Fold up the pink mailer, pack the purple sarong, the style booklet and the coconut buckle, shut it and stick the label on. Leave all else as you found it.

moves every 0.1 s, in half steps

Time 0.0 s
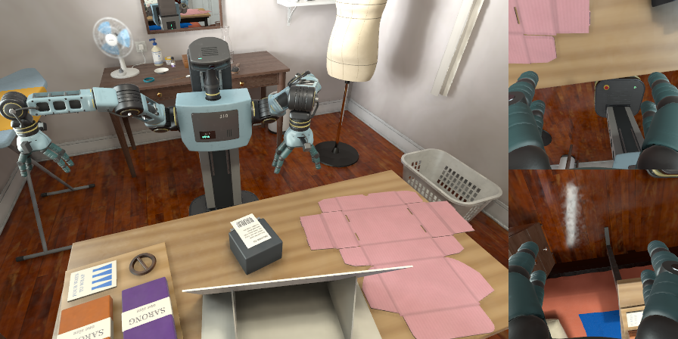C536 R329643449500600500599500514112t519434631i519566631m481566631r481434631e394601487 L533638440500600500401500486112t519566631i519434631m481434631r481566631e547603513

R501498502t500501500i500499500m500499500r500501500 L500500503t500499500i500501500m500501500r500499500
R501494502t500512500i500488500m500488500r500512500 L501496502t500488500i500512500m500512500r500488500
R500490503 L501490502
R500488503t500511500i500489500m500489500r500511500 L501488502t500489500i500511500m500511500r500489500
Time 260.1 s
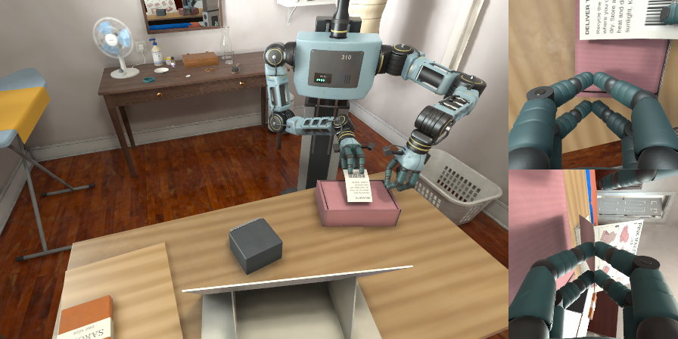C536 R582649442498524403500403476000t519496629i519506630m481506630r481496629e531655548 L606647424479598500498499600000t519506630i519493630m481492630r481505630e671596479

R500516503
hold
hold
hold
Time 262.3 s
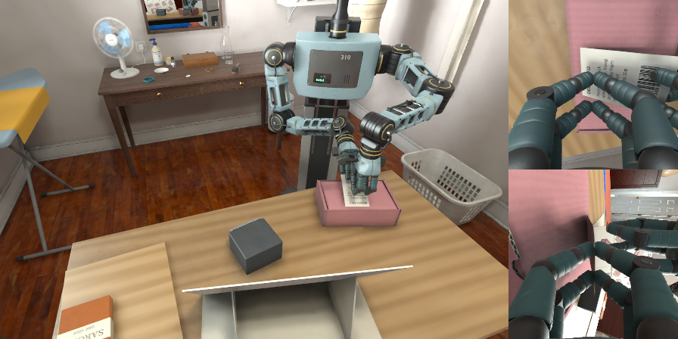C536 R582655444497534406499406466000t519496629i519506630m481506630r481496629e532655550 L582652425500600500503500600000t519506630i519493630m481492630r481505630e643596472

hold
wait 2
Rm500469477
R500498503 L498498501
hold
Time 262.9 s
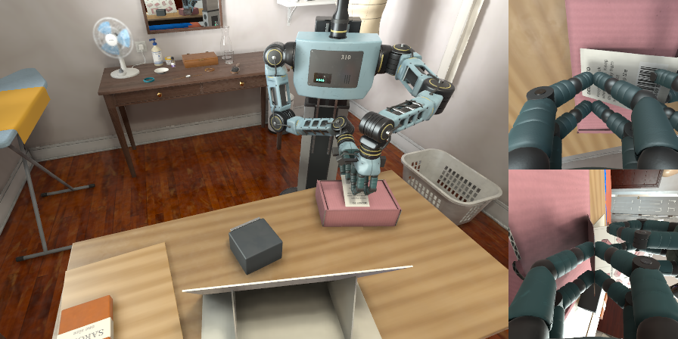C536 R582655444497534406499406466000t519496629i519506630m481506630r481496629e532655550 L582652425500600500503500600000t519506630i519493630m481492630r481505630e642596472

L497498503
hold
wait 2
R499498506 L499526506
L499552508e496518501
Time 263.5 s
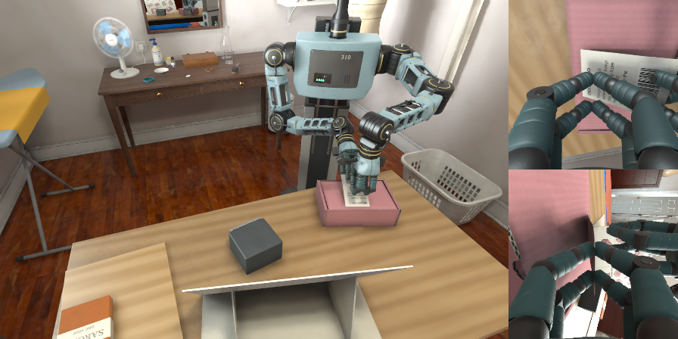C536 R582655444497534406499406466000t519496629i519506630m481506630r481496629e532655550 L582653425500600500503500600000t519506630i519493630m481492630r481505630e642596472

L500560510
R498498504 L501550507
L501538504
Rt500511494i500477486m500475483r500520488 L500530503
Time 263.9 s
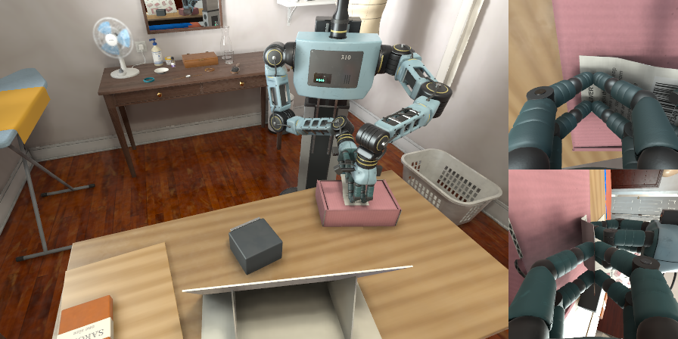C536 R582655445497534406499406466000t519496629i519506630m481506630r481496629e532655550 L582662426500600500503500600000t519506630i519493630m481492630r481505630e642600473

Rt500504498i500492496m500491495r500507496 L500520503t500494498i500509496m500509496r500492496
Rt500499500i500501500m500501500r500499500 Lt500486494i500521489m500520489r500480489
R501496502500500500500t500497500i500503500m500503500r500497500 Lt500479488i500531479m500530480r500470479
Rt500495500i500505500m500505500r500495500
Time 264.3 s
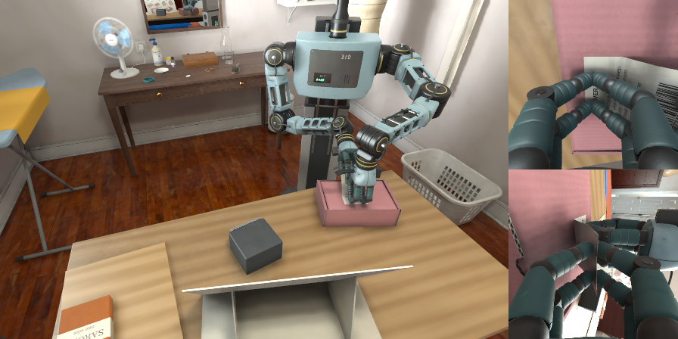C536 R582655445497534406499406466000t519494630i519508630m481508631r481494630e532655550 L582663426500600499503501600000t519505630i519495630m481493629r481504629e642600473

R501496502t500483501i500518500m500518500r500481501 Lt500480488i500530480m500529481r500471480
Rt500469500i500528501m500528500r500465500
R500498500503500500500t500466500i500527501m500528501r500459498 Lt500479488i500530480
Rt500466496i500519500m500519500r500464496
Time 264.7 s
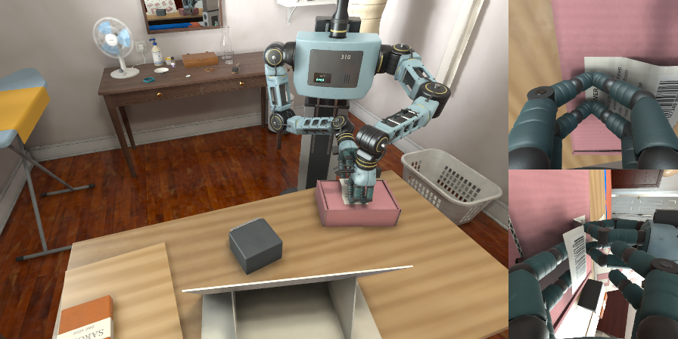C536 R582654445497535406499406465047t518466631i519530631m481530631r481466631e533655550 L582663426500600499503501600000t519504630i519495629m481494629r481503629e642600473

R499498498t500476496r500475495 Li500531480m500530481r500471480
Rr500485496
R498502501t500491499r500490498 L500514503
R500504503503500500500t500505502i500494500m500494500r500506502
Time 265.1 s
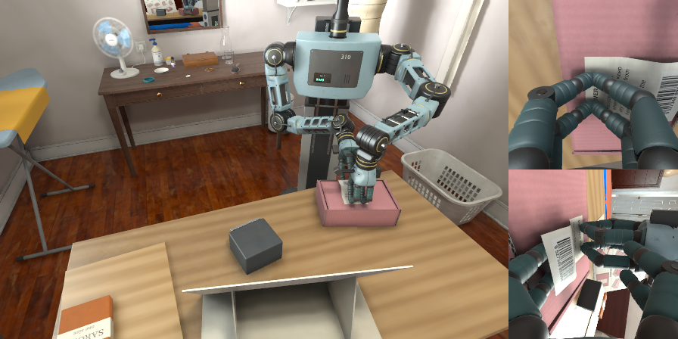C536 R582653445497535406499406465073t518450628i519540631m481540631r481450628e533655549 L582663426500600499503501600000t519504630i519495630m481494629r481503630e642600473

Rt500514503i500485499m500486499r500519503
R498504501503500500500t500521501i500477496m500477496r500529500
Ri500482497m500482497r500524500
R498498501502500499500i500493499m500493499r500511500
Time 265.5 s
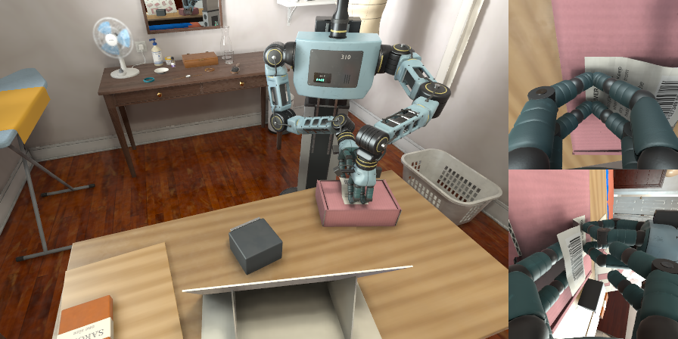C536 R582654445497536407499407464036t518469630i519521629m481521629r481472630e533655550 L582663426500600499503501600000t519505630i519495630m481494629r481503630e642600473

Rt500504500i500500501m500500501r500502501
R498498501
Rr500498501
Rt500501501i500501501m500501501
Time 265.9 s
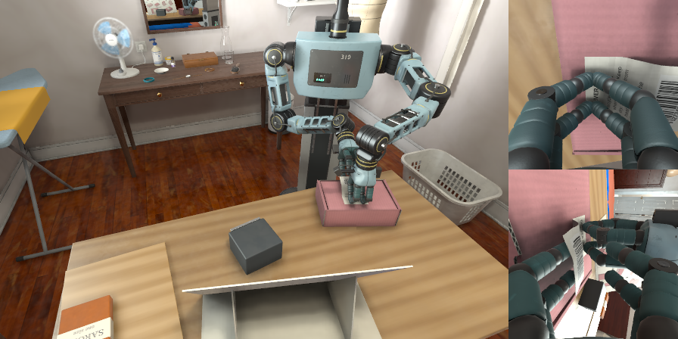C536 R582654445498537407499407463032t518473630i519521630m481521630r481474630e533655550 L582663426500600499503501600000t519505630i519495630m481494629r481503630e642600473

Rt500500501
Ri500501501m500501501
hold
Rm500501500
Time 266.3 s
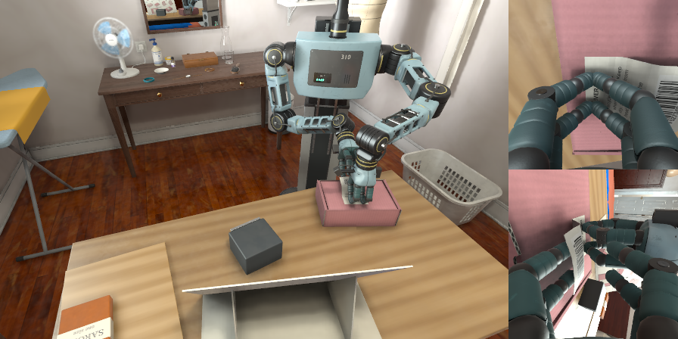C536 R582654445498537407499407463033t518473631i519522631m481522631r481473631e533655550 L582663426500600499503501600000t519505630i519495630m481494629r481503630e642600473

Ri500501500r500499500
hold
hold
hold
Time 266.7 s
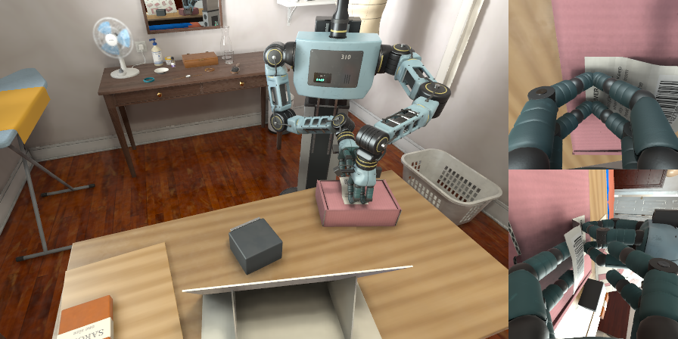C536 R582654445498537407499407463034t518473631i519523631m481523631r481473631e533655550 L582663426500600499503501600000t519505630i519495630m481494629r481503630e642600473

Rt500499500
R500502497
hold
hold
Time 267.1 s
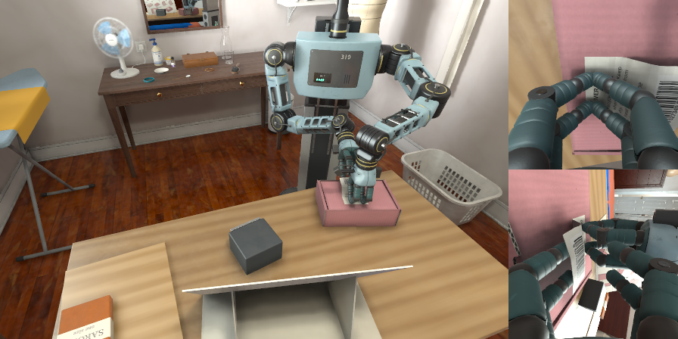C536 R582654445497537407499407463035t518472631i519523631m481523631r481473631e533655549 L582663426500600499503501600000t519505630i519495630m481494629r481503630e642600473

hold
hold
hold
hold
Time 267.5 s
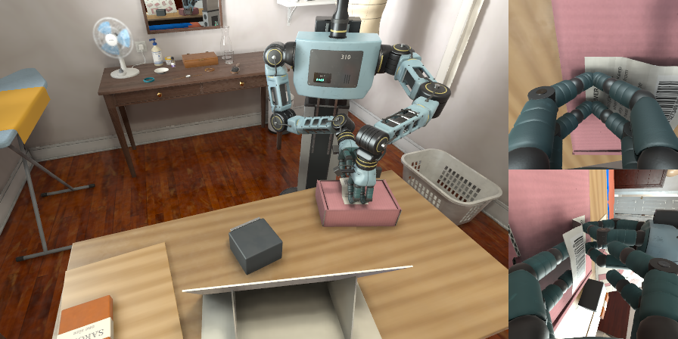C536 R582654445497537407499407463035t518472631i519523631m481523631r481472631e533655549 L582663426500600499503501600000t519505630i519495630m481494629r481503630e642600473

Rt500498500i500502500m500502500r500498500
Rt500495500i500505500m500505500r500495500
Rt500488500i500514500m500514500r500488500
Rt500483500i500517501m500517501r500482500
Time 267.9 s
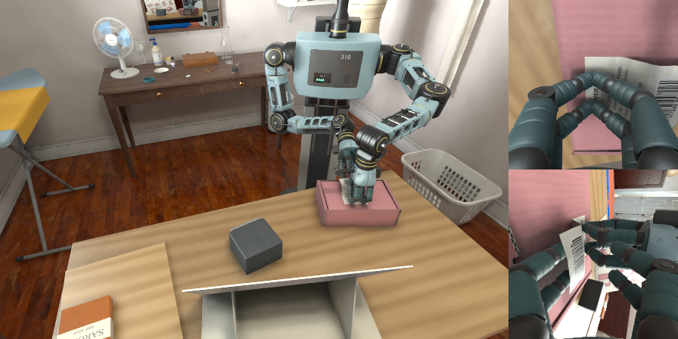C536 R582654445498537407499407463044t518467631i519528631m481528631r481468631e533655549 L582663426500600499503501600000t519505630i519495630m481494629r481503630e642600473

Rt500483499i500514500m500514500r500483499
Rt500487499r500486499
Rm500504500
Rt500498500i500498500m500498500r500499500
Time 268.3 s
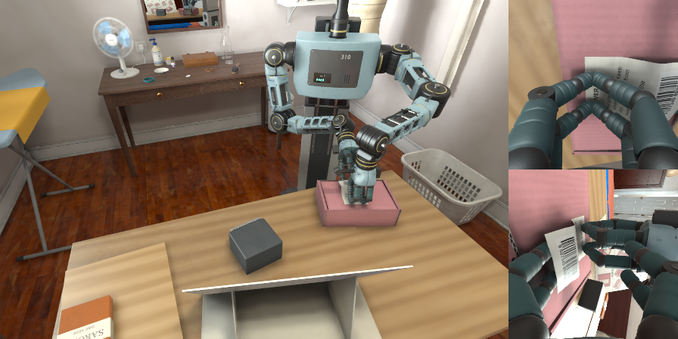C536 R582653445498536407499407464072t518452631i519541631m481541631r481453630e533655549 L582663426500600499503501600000t519505630i519495630m481494629r481503630e642600473

R498502501503500500500t500507501i500490500m500490500r500510501
Rt500514500i500481498m500481498r500521500
Rt500519499i500475495m500475495r500528497
R500500500500500500500t500507499i500490498m500490498r500512499
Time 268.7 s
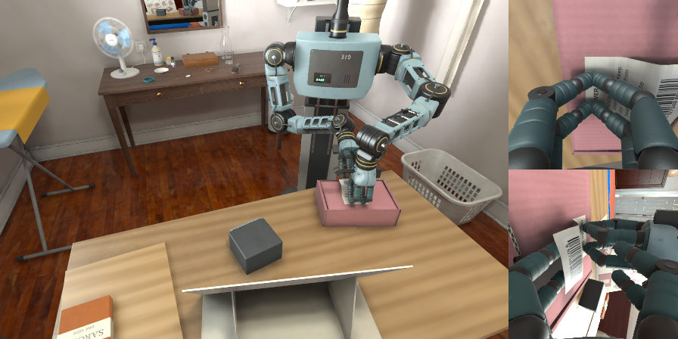C536 R582654445497537407499407463044t518465631i519526630m481526630r481468631e533655549 L582663426500600499503501600000t519505630i519495630m481494629r481503630e642600473

Rt500505499i500497500m500497500r500505499
Rt500503500i500501502m500501502r500500501
Rt500503501i500501502m500501502r500500501
Rt500501501i500501501
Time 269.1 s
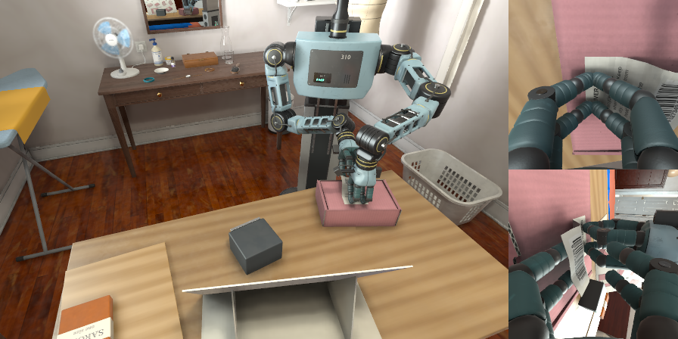C536 R582654445498537407499407463034t518471630i519522630m481522630r481473630e533655549 L582663426500600499503501600000t519505630i519495630m481494629r481503630e642600473

Rt500501501i500500501
Rt500501500
R498500501
R499500506t500497500i500504501m500504501r500497501
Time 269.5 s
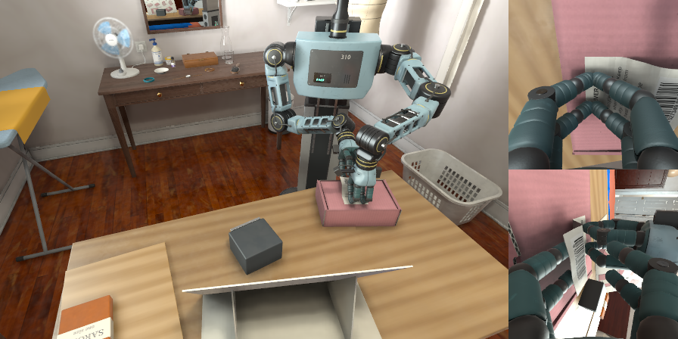C536 R582654445498537407499407463034t518472631i519522631m481522631r481473631e533655549 L582663426500600499503501600000t519505630i519495630m481494629r481503630e642600473

R499500511t500492500i500512500m500512500r500491500
R500500516t500489500i500517500m500517500r500488500
R500498516t500490500i500515500m500515500
R500498516t500492500
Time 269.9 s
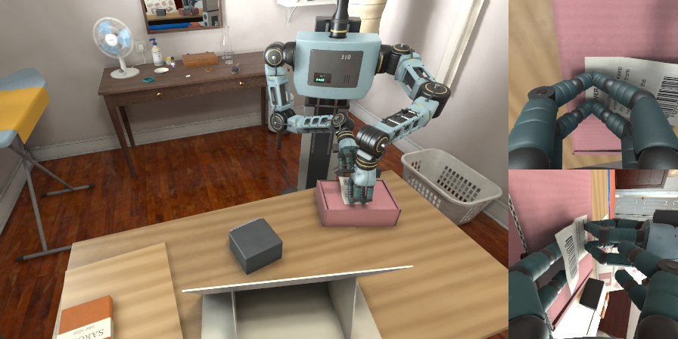C536 R582654447498537407499407463057t518462631i519536631m481536631r481463631e533655551 L582663426500600499503501600000t519505630i519495630m481494629r481503630e642600473

R500500516r500497500
R500500516 Lr500470480
Rt501498499
Rt501499499
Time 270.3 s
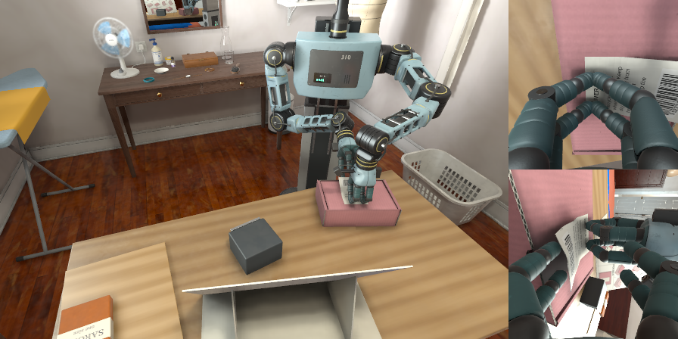C536 R582654449497537407499407463066t518458631i519540631m481540631r481461631e533656552 L582663426500600499503501600000t519505630i519495630m481494630r481503630e642600473

Rt500502500
hold
hold
hold
R500500513
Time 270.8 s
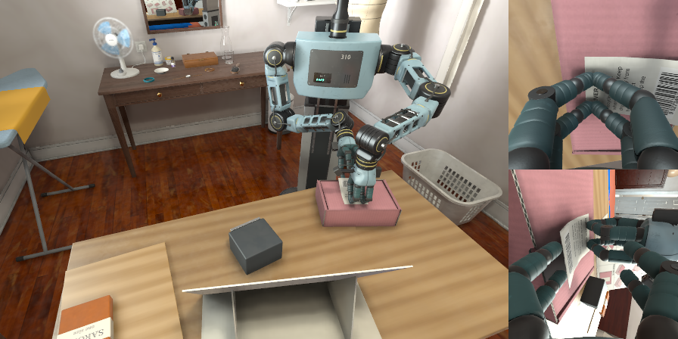C536 R582653449498537407499407463064t518460631i519540631m481540631r481460631e533656552 L582663426500600499502501600000t519505630i519495630m481494630r481503630e642600473

R501500523
R501500533
R499500537e486504521 L500512503
R491494543500498500500 L501500502
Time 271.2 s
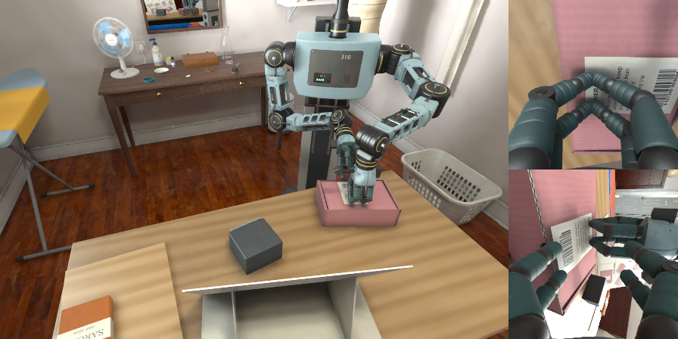C536 R582653454498537407499407463064t518460631i519540631m481540631r481460631e532656556 L582663426500600499502501600000t519505630i519495630m481494630r481503630e642600473

R478492546500492500500 L501488504
R450486543499480498500 L502486524
R424482536497468500500 L501488546
R403480533494460499500 L501504546t500479488
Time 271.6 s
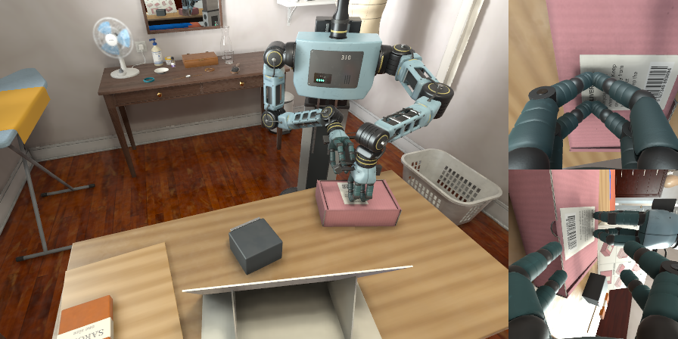C536 R576652460506537407502407463064t518460631i519540631m481540631r481460631e520657562 L582661428500600499503501600000t519504630i519495630m481494630r481503630e644600473

R395478529494456499500e318458524 L500518531
R392476523496456501500e306434516 L500520513
R395474516498456501500e307406507 L500510503
R398474508501456502500e316378495 L500498503t500484492i500524486m500523487r500478486
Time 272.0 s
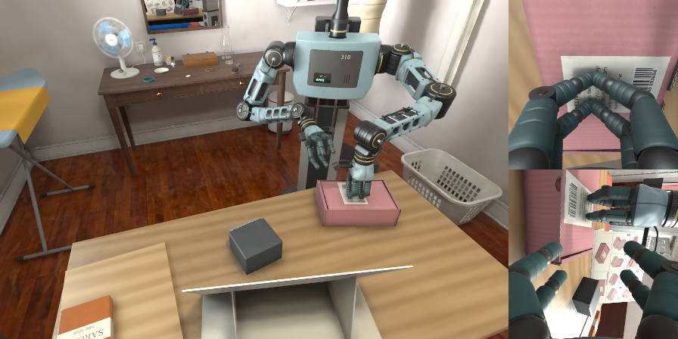C536 R559648465529535411511406467064t518460631i519540631m481540631r481460631e490648565 L582663432500600499502501600000t519504630i519495630m481494630r481503630e646601473

R405472500505454503500 L499488506t500491496i500515493m500513494r500487493
R408470495507454505500 L500486526t500498499i500505498m500503498r500497498
R411468492508458504500 L503488544t500499499i500503498m500502498r500499498
R432474493505472503500 L504504543r500498498
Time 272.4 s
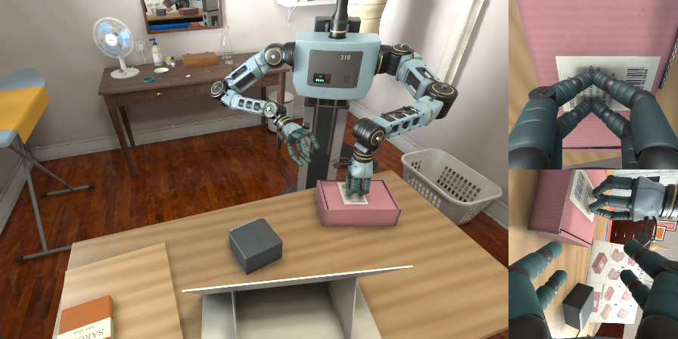C536 R545645465550539423522408467064t518460631i519540631m481540631r481460631e465623562 L581661435500600499503501600000t519506631i519494631m481492630r481505630e648600473

R458482496 L504518527e510504502
L503520510r500497499
Lt500498499m500503499
L501496502t500494497i500509496m500508497r500492496
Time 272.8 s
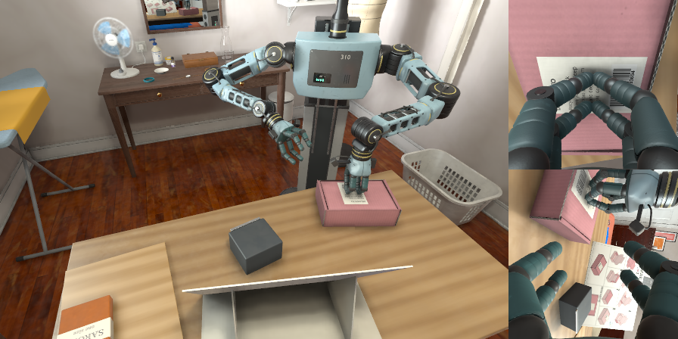C536 R540643464554540426524409468064t518460631i519540631m481540631r481460631e460614562 L582663438500600499503501600000t519506630i519494630m481492630r481505630e650601473

L502486506t500486493i500521489m500520490r500480489
L502484524t500479487i500531479m500530480r500470479
L504488543t500479488m500529481
L503506542m500529481r500471480
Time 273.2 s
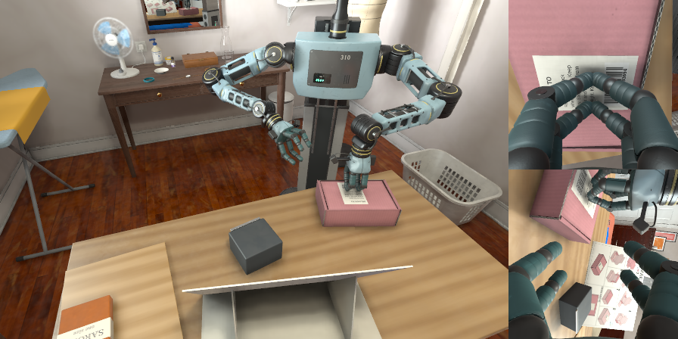C536 R540643464554540426524409468064t518460631i519540631m481540631r481460631e460614562 L582661441500600499503501600000t519505629i519495630m481494629r481503629e651600474

R503498503 L501518527i500530480
L500520510
L501510504i500531480m500529481r500471480
L503494503t500480489i500528481m500527482r500473481
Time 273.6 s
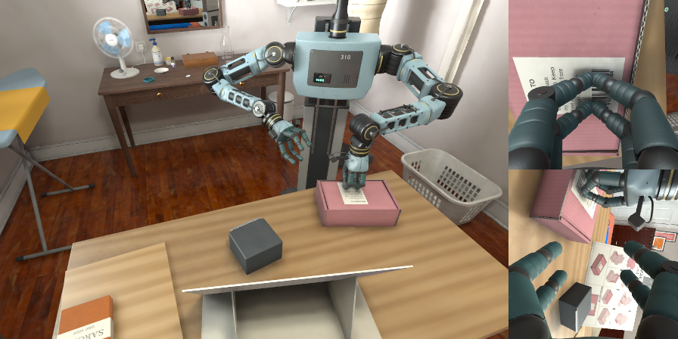C536 R540643464554540426524409468064t518460631i519540631m481540631r481460631e460614562 L582663444500600499503501600000t519504630i519495630m481494629r481503630e652601474

L502484506t500486493i500520488m500519489r500481488
L503482523t500493497i500511494m500509495r500490495
L503488539t500500499i500503499m500501500r500499500
L503506539i500502498m500501499r500499499
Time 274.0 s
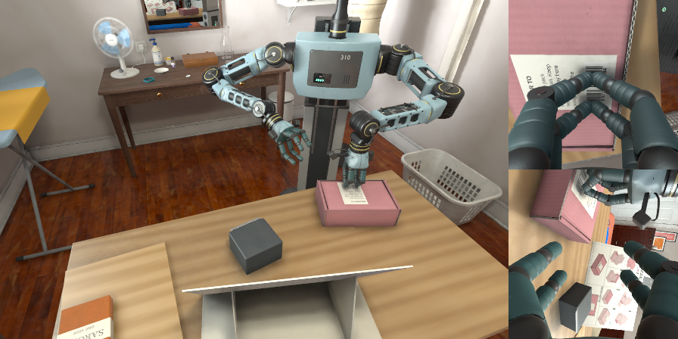C536 R540643464554540426524409468064t518460631i519540631m481540631r481460631e460614562 L582661446500600499503501600000t519505630i519494630m481492630r481504630e654601474

L502520524t500500499m500501499r500499499
L500520510i500503499
L501510502i500503499
L501492502
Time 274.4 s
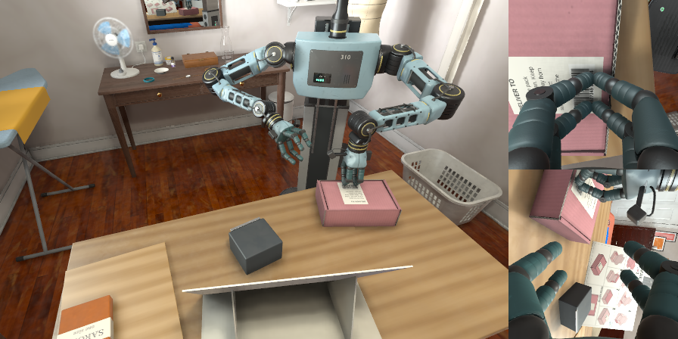C536 R540643464554540426524409468064t518460631i519540631m481540631r481460631e460614562 L582664449500600500503500600000t519507630i519494630m481492630r481505630e654602475

L506478501e503484497
L523456497
L545438489
L570430479501500504500t500502501i500498501m500498501r500502501
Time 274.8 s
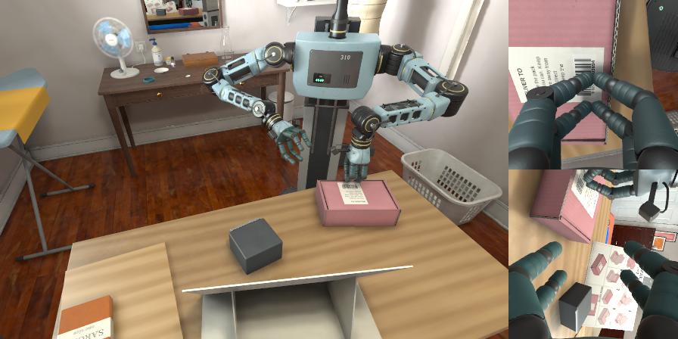C536 R540643464554540426524409468064t518460631i519540631m481540631r481460631e460614562 L585658449500600499503501600000t519507630i519493630m481492630r481505630e657599475

L587428468502500512500
L600430458503500516500i500499501m500499501
L601434456501500517500t500499501i500501501m500500501r500500501
L574454468500500513500m500501500
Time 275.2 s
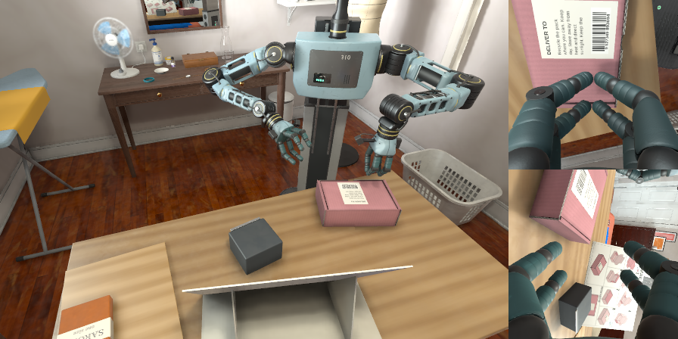C536 R540643464554540426524409468064t518460631i519540631m481540631r481460631e460614562 L600647442492600500503500600000t519508631i519492631m481490631r481507631e671595479

L541474484t500502500i500499500m500498500r500502500
Lt500493496i500512494m500511495r500488494
Lt500485491i500524485m500523487r500476485
Lt500479488i500531479m500530481r500470479
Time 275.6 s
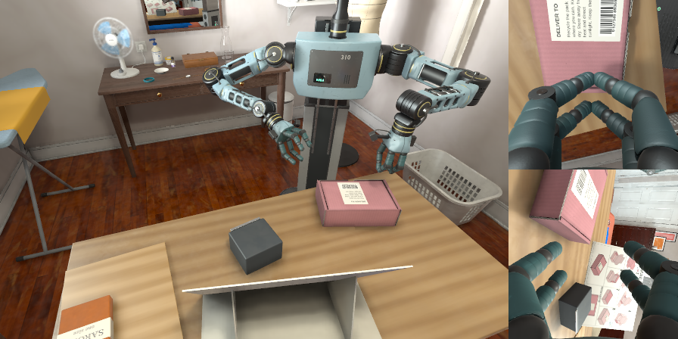C536 R540643464554540426524409468064t518460631i519540631m481540631r481460631e460614562 L605643440489599500503500600000t519506630i519495630m481493630r481504630e675594482

Lt500486493i500521487m500521488r500479487
Lt500493497i500511494m500511495r500489494
L501500502t500501500i500501499m500501499r500499499
R503498503 Lt500501500i500500499m500500499r500500499
R504498505 L501500502t500501500m500500499r500500499
Li500501499
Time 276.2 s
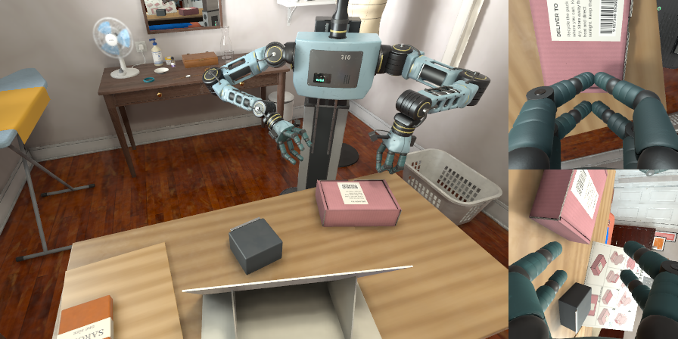C536 R540643464554540426524409468064t518460631i519540631m481540631r481460631e460614562 L605644440489599500503500600000t519508630i519494630m481491629r481505629e675594482

hold
Lt500492496i500513493m500512494r500487493
Lt500484491i500523485m500523486r500477485
Lt500484491i500524484m500524485r500476484
L517494505t500489493i500519488m500519488r500482488
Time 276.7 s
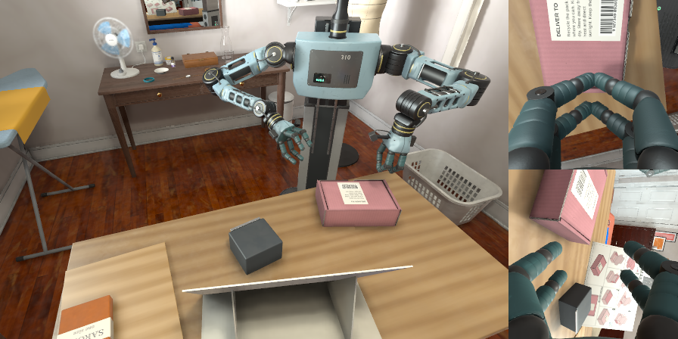C536 R540643464554540426524409468064t518460631i519540631m481540631r481460631e460614562 L605644440489599500503500600000t519506629i519496628m481493628r481503628e675594482

L546484509500504503500t500504499i500500497m500501497r500500497
L574476515498506507500t500522502i500478502m500480502r500523502
L590470519499508508500t500527503i500469503m500472503r500531503
L595470518500508510500i500473504m500476504r500527504e573482562
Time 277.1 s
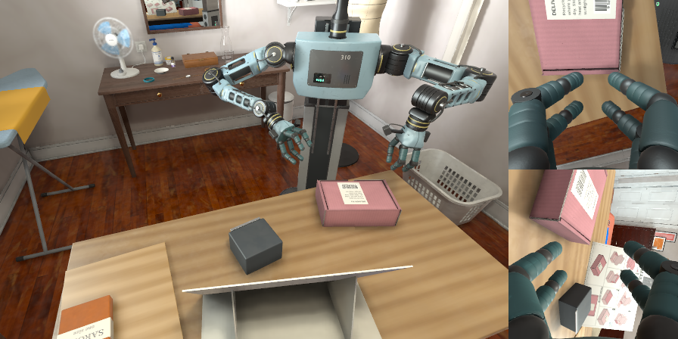C536 R540642464554540426524409468064t518460631i519540631m481540631r481460631e460614562 L616640442486599499506501600035t519528631i519477631m481475630r481524630e683593487

L595470518500508510500t500510501r500515502
L594470517499508508500t500502500i500495500m500496500r500505500
L592470518499506508500t500499500i500499500r500501500
L578474516501506507500i500501500m500501500r500499500
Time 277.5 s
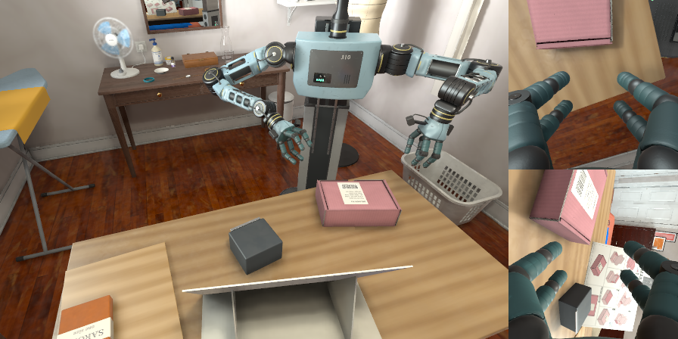C536 R540643464554540426524409468064t518460631i519540631m481540631r481460631e460614562 L631635445480598499510503599049t519533631i519468631m481468631r481532631e694590498

L549484512t500499500m500501500r500499500
Lt500499500
Lt500499500i500501500m500501500r500499500
Lt500499500
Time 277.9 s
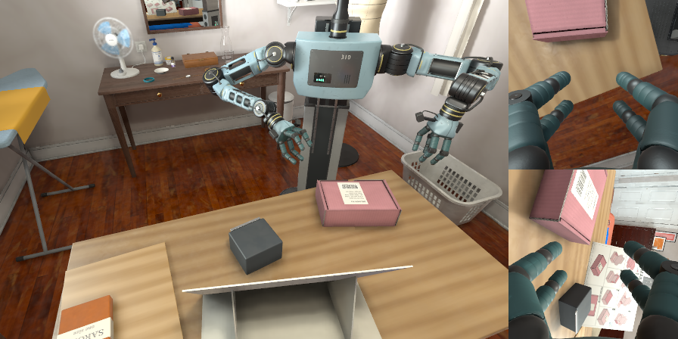C536 R540643464554541426524409468064t518460631i519540631m481540631r481460631e460614562 L636634445479598500511502599047t519532631i519468631m481469631r481532631e697590503

Lt500499500i500501500
Lt500499500i500501500m500501500r500499500
Lt500499500
Li500501500m500501500r500499500
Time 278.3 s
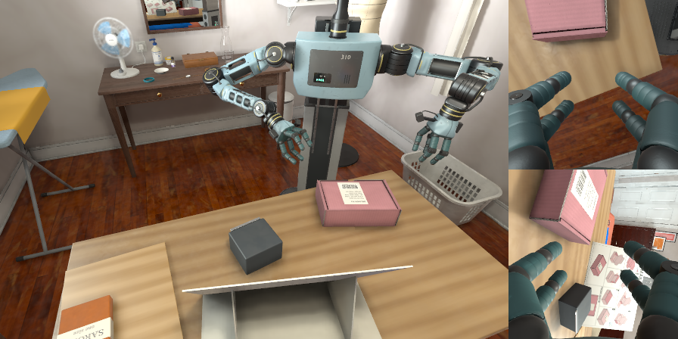C536 R540642464554540426524409468064t518460631i519540631m481540631r481460631e460614562 L636634445479598500511502599045t519531631i519469631m481469631r481531631e697590503

hold
hold
hold
hold
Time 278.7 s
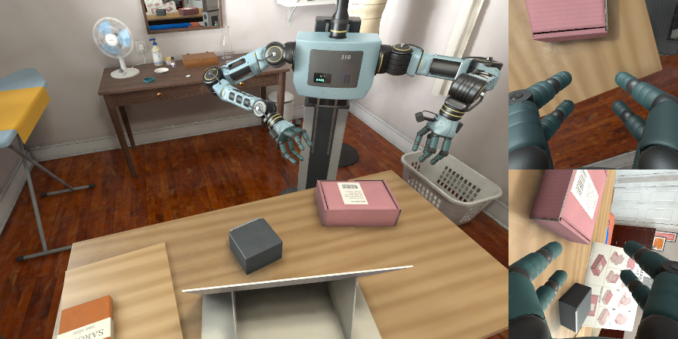C536 R540643464554540426524409468064t518460631i519540631m481540631r481460631e460614562 L636634445479598500511502599045t519530631i519470631m481469631r481531631e697590503

done
